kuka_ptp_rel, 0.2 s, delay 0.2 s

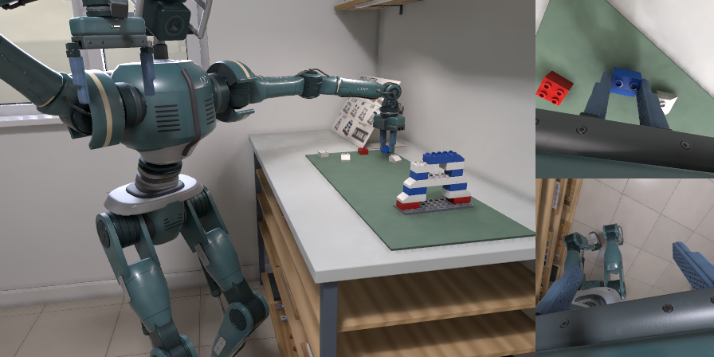R joints -7 129 42 111 -42 100 -137, 315 -273 1194, 0 0 -100, 0 -100 0, 110. L joints 81 86 -93 39 -81 82 30, 276 770 879, 0 0 -100, 98 -22 0, 31. Torso joints 358. Base. Camera 1011 -619 1266, -67 68 -31, 72 69 -4

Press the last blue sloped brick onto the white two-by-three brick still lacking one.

L: PTP_REL {A1 1.61, A2 0.49, A3 2.81, A4 8.63, A5 -2.85, A6 3.56, A7 6.48}
L: GRIP(0.0)
